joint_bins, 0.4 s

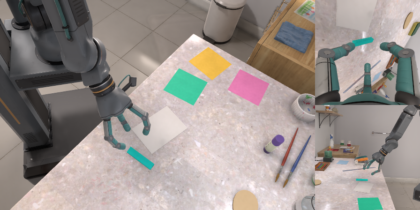R joints 72 18 137 -37 -16 52, 242 -428 91, 32 -49 -81, 13 -82 55, 66, tips 0 -41 146, 36 21 146, -36 20 146. Torso joints 385. Camera 186 -738 741, 20 50 -84, 97 -25 7

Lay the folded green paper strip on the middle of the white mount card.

134 140 129 142 102 170 119 128 128 128 128 128 128 128 128 128 128
